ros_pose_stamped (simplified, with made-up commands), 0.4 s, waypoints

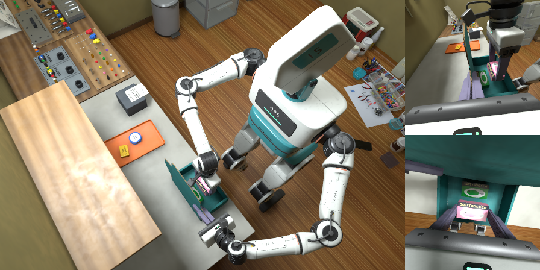R 461 0 879, 0 0 -100, -2 -100 0, 88. L 557 73 944, -2 -86 -50, -100 2 0, 2. Base. Camera 752 282 2120, -31 -34 -89, -80 60 4
right_pose: {position: {x: 0.4608, y: 0.0003, z: 0.8794}, orientation: {x: 1.000, y: -0.009, z: 0.000, w: 0.002}}
right_gripper: {position: 0.0879}
left_pose: {position: {x: 0.5566, y: 0.0732, z: 0.9443}, orientation: {x: 0.606, y: -0.620, z: 0.349, w: 0.356}}
left_gripper: {position: 0.0025}
base: {forward: 0.0000, left: 0.0000, turn_left: 0.000}

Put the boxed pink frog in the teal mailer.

right_pose: {position: {x: 0.4603, y: -0.0005, z: 0.8340}, orientation: {x: 1.000, y: -0.008, z: 0.001, w: -0.001}}
right_gripper: {position: 0.0852}
left_pose: {position: {x: 0.5565, y: 0.0734, z: 0.9444}, orientation: {x: 0.606, y: -0.620, z: 0.349, w: 0.356}}
left_gripper: {position: 0.0000}
base: {forward: 0.0001, left: 0.0000, turn_left: 0.000}
